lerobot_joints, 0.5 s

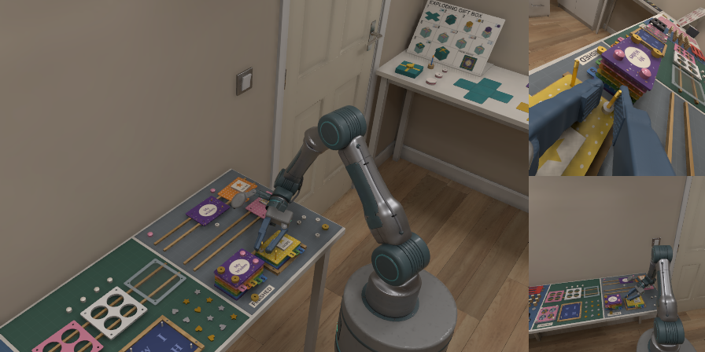R joints 32 38 117 56 78 13, 460 -29 854, 9 90 -43, 99 -2 16, 20. Torso joints 58. Base. Camera 90 1227 2148, 22 -76 -61, -95 -31 4
{"j1.pos": 31.7, "j2.pos": 37.5, "j3.pos": 116.6, "j4.pos": 56.1, "j5.pos": 77.6, "j6.pos": 13.1, "grip.pos": 22, "t1.pos": 58.3, "forward.pos": 0.0, "left.pos": 0.0, "turn_left.pos": 0.0}

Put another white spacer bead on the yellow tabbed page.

{"j1.pos": 32.6, "j2.pos": 36.4, "j3.pos": 115.6, "j4.pos": 55.0, "j5.pos": 79.0, "j6.pos": 14.5, "grip.pos": 22, "t1.pos": 58.3, "forward.pos": 0.0, "left.pos": -0.3, "turn_left.pos": 0.0}
